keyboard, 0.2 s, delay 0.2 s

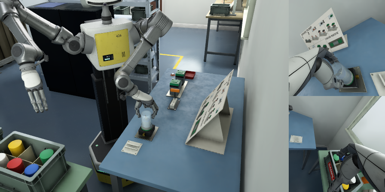R -484 553 866, 0 100 0, 44 0 -90, 104, tips 9 -10 133, 25 112 135, 7 113 135, -11 113 131. L -18 723 966, 1 100 0, -100 1 0, 54, tips 13 -15 134, 26 -85 136, 7 -86 136, -11 -44 71. Base. Camera 841, -2 53 85, 100 4 0

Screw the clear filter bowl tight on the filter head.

L> a1 e24 x17 thumb 1 -16 -3 index -1 7 -2 middle 0 6 -2 ring 0 0 -3
